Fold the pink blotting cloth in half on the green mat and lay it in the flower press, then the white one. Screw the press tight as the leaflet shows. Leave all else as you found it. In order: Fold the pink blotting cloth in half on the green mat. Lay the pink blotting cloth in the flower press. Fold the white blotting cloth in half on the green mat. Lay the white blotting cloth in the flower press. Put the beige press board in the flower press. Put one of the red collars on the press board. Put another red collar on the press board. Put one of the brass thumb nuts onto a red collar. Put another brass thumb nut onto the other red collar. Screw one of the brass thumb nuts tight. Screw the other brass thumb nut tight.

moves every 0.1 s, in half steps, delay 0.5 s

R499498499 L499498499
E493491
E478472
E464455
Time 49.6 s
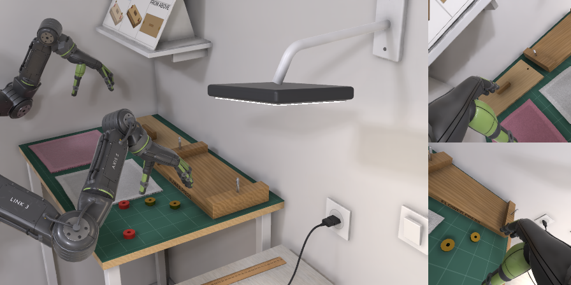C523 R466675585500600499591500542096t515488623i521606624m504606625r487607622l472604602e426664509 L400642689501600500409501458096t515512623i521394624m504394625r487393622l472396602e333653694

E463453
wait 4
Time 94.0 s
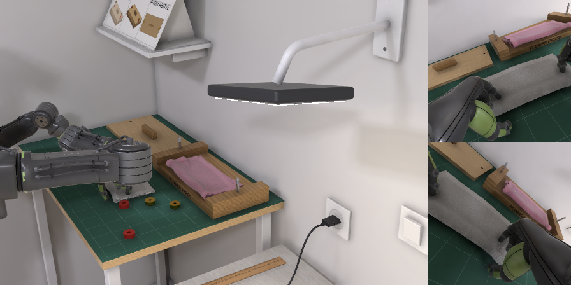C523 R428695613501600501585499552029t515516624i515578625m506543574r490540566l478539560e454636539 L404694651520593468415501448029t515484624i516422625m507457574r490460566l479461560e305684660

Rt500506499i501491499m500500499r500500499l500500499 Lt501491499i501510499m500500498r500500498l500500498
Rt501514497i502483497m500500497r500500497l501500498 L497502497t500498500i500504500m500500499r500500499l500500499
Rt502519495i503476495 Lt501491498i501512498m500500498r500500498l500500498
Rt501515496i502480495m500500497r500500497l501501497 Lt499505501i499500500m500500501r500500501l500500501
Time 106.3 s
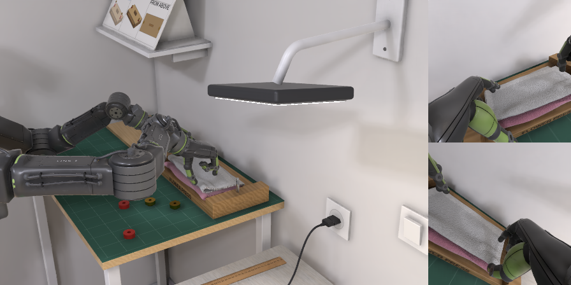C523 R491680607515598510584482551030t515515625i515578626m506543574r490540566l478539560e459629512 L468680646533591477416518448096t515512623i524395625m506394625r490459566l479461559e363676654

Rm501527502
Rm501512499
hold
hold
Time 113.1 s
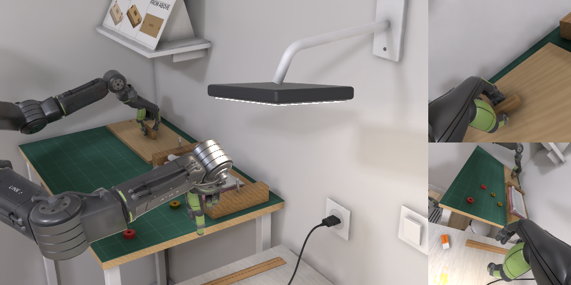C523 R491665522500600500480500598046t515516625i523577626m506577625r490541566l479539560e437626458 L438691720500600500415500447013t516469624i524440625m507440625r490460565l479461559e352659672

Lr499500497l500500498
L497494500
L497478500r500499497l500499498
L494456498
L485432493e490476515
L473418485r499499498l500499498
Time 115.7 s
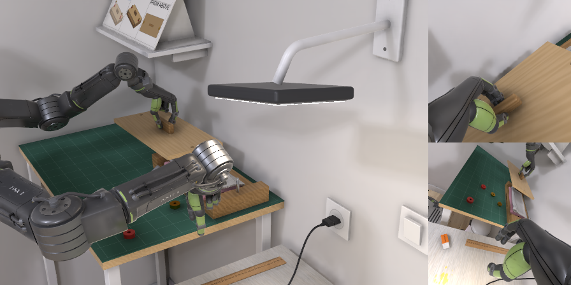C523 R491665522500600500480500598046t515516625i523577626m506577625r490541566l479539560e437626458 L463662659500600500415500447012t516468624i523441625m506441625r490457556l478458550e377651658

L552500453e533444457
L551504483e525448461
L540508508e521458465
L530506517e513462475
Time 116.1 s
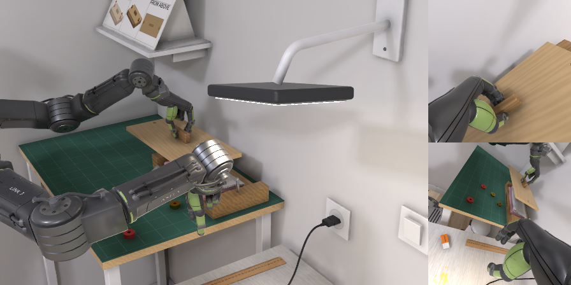C523 R491665522500600500480500598046t515516625i523577626m506577625r490541566l479539560e437626458 L476662640500600499415500447012t516468624i523440625m506441625r490457556l478458550e389646644

L516500516
L502494507
hold
hold
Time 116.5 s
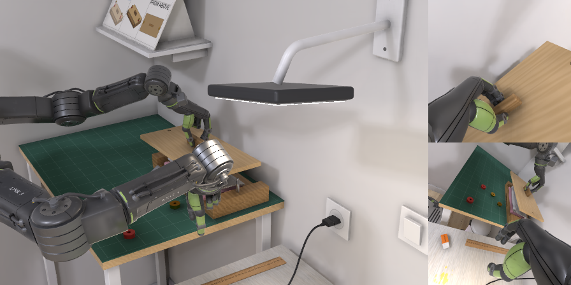C523 R491665522500600500480500598046t515516625i523577626m506577625r490541566l479539560e437626458 L487663631500600500415500447012t516468624i523440625m506441625r490457556l478458550e394638637

hold
hold
L493494502
Lt500480493
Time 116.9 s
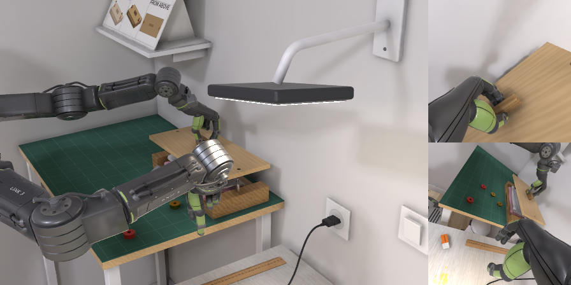C523 R491665522500600500480500598046t515516625i523577626m506577625r490541566l479539560e437626458 L492665633500600499415500448012t515468624i523440625m506441625r490457556l478458550e396634634

L493494502
hold
hold
hold
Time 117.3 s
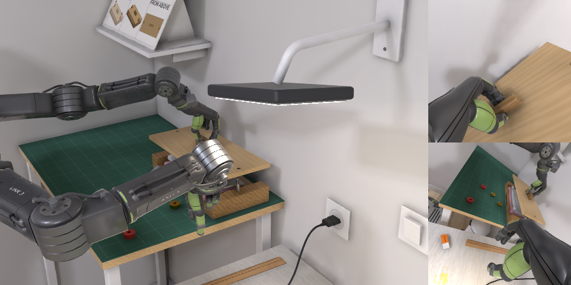C523 R491665522500600500480500598046t515516625i523577626m506577625r490541566l479539560e437626458 L492665633500600499415500448012t515468624i523440625m506441625r490457556l478458550e395634634

L496496499501500498500
L496496499503502500500
L497498500503502500500e500490497
L498498499503502500500e500486497
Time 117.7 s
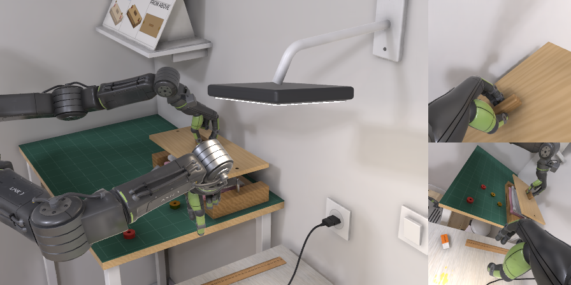C523 R491665522500600500480500598046t515516625i523577626m506577625r490541566l479539560e437626458 L491665634500600499415500447012t515468624i523441625m506441625r490457556l478458550e395634635

L497498500504502498500e501492498
L496498499e500498497
Le500496497
hold
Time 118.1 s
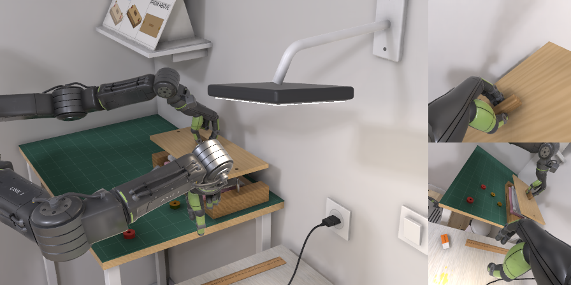C523 R491665522500600500480500598046t515516625i523577626m506577625r490541566l479539560e437626458 L491666634500600501414501448012t515468624i523441625m506441625r490457556l478458550e395634635

hold
hold
hold
hold
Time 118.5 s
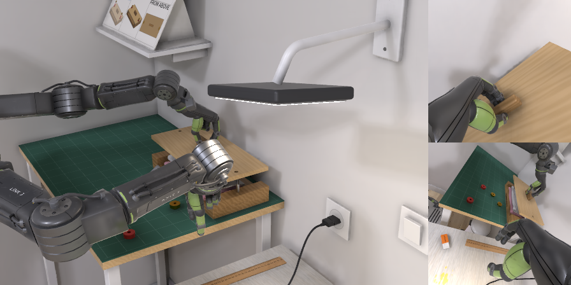C523 R491665522500600500480500598046t515516625i523577626m506577625r490541566l479539560e437626458 L492666634501600503414502449012t515468624i523441625m506441625r490457556l478458550e395633635

L496494499500498500500
Le504488493
L497494500502498501500
hold
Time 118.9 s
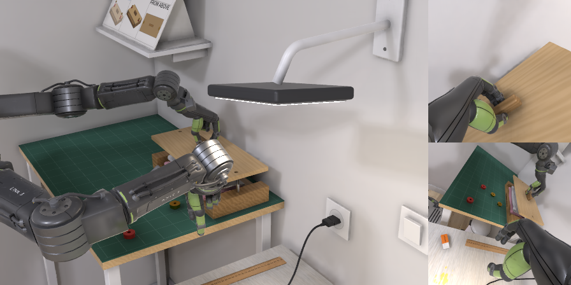C523 R491665522500600500480500598046t515516625i523577626m506577625r490541566l479539560e437626458 L492666634501600503414502449012t515468624i523441625m506441626r490457556l478458550e395633636

L496494499500498500500
hold
hold
Lt502479493
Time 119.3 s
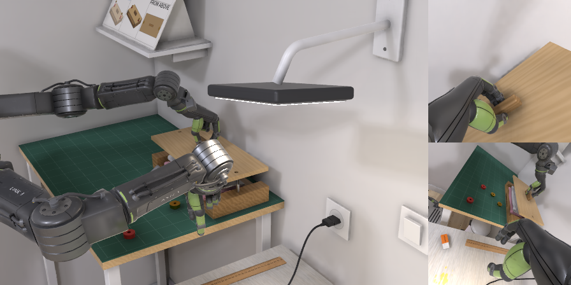C523 R491665522500600500480500598046t515516625i523577626m506577625r490541566l479539560e437626458 L492667633501600503414502448012t515468624i523441625m506441625r490457556l478458550e395632635

hold
Le501490498
L496496502500498497500e499490502
L496500502e499492502
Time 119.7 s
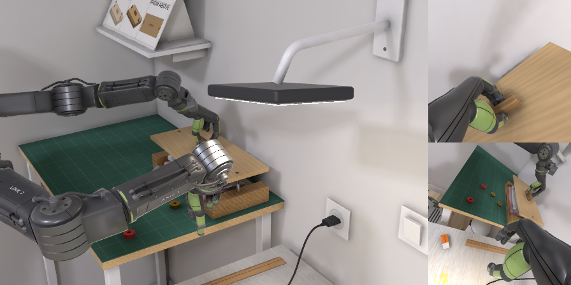C523 R491665522500600500480500598046t515516625i523577626m506577625r490541566l479539560e437626458 L492667633500600503415502447012t515468624i523441625m506441625r490457556l478458550e395631635

L496506502498500499500e501496498
L496508499e500498497
L494508501e503500497
Le504496495
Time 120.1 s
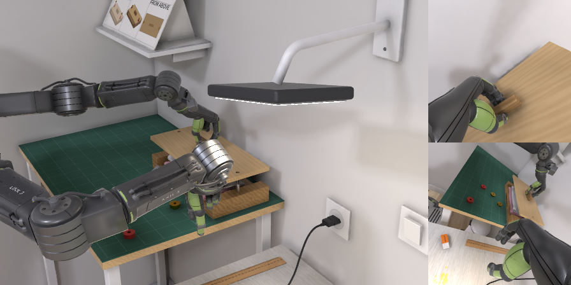C523 R491665522500600500480500598046t515516625i523577626m506577625r490541566l479539560e437626458 L492667633501600503415502447012t515468624i523441625m506441625r490457556l478458550e395631635

hold
hold
hold
L496484499
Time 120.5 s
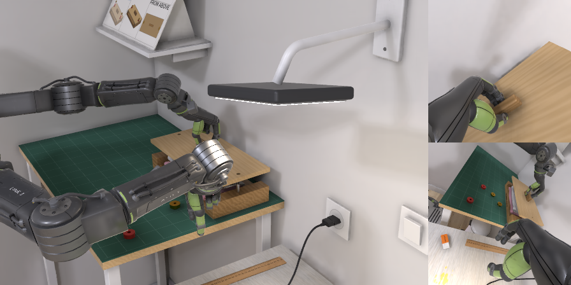C523 R491665522500600500480500598046t515516625i523577626m506577625r490541566l479539560e437626458 L492669633502600502415503447013t515469624i523441625m506441626r490457556l478458550e395631637

L494472501
Re502500501 L494464501e505474491
Re504500501 L494468501e503472490
L497478500e503482490
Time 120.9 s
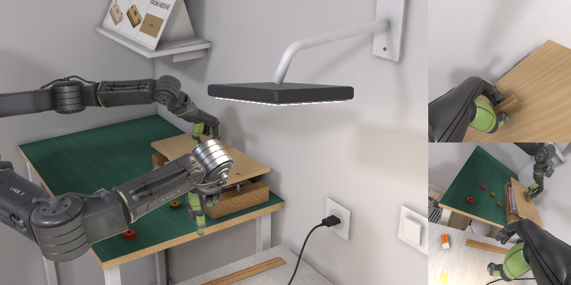C523 R491665522500600500480500598046t515516625i523577626m506577625r490541566l479539560e437626458 L492670633502600502415503447013t515468624i523441625m506441626r490457556l478458550e395630637

Le502492491
hold
hold
L494496501502500501500
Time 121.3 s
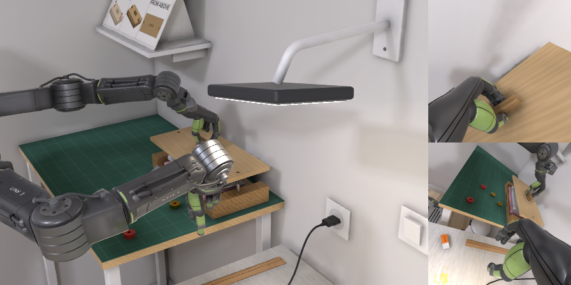C523 R491665522500600500480500598046t515516625i523577626m506577625r490541566l479539560e437626458 L492665633501600502415503447013t515469624i523441625m506441626r490457556l478458550e395626637

L494500501
L496504499e502498491
L494506501502502501500e504494493
L496502502e502498491
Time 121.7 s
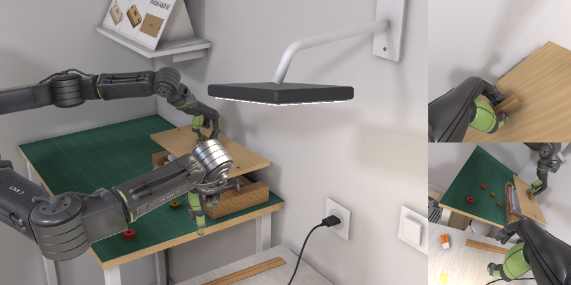C523 R491665522500600500480500598046t515516625i523577626m506577625r490541566l479539560e437626458 L492664633502600502415503447013t515469624i523441625m506441626r490457556l478458550e395625636

L494502501e506500492
L496506499502500501500
L494506501
L494508501
